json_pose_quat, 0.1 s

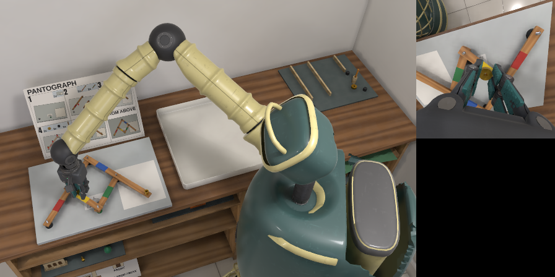R 781 -141 115, 0 0 -100, 100 -4 0, 23. Base. Camera 191 641 1497, 10 -62 -78, -99 -17 1
{"arm": {"position": [0.781, -0.141, 0.115], "rotation": [0.001, -0.720, -0.694, 0.001], "gripper": 0.023}, "base": [0.000, 0.000, 0.000]}

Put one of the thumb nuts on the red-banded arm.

{"arm": {"position": [0.805, -0.101, 0.109], "rotation": [-0.003, -0.673, -0.740, 0.000], "gripper": 0.014}}
